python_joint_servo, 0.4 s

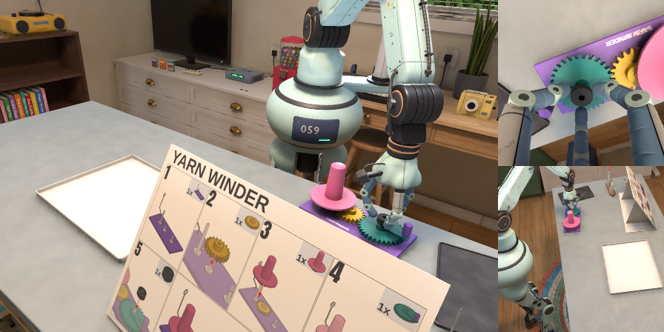R joints -14 47 92 -1 35 -166, 529 131 57, 1 1 -100, -100 -2 -1, 34, tips 0 -25 147, 21 12 146, -22 13 147. Torso joints 317. Base. Camera 1210 -110 515, -88 -8 -47, -11 99 4
arm.servo_j([-0.236, 0.828, 1.612, -0.024, 0.619, -2.903])
arm.gripper.move(0.034)
arm.move_thumb(0.000, -0.025, 0.147)
arm.move_index(0.021, 0.012, 0.146)
arm.move_middle(-0.022, 0.013, 0.147)
torso.move(0.317)
base.move(0.000, 0.000, 0.000)

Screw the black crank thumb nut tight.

arm.servo_j([-0.236, 0.828, 1.612, -0.025, 0.618, -2.818])
arm.gripper.move(0.023)
arm.move_thumb(0.000, -0.019, 0.147)
arm.move_index(0.019, 0.011, 0.146)
arm.move_middle(-0.016, 0.009, 0.147)
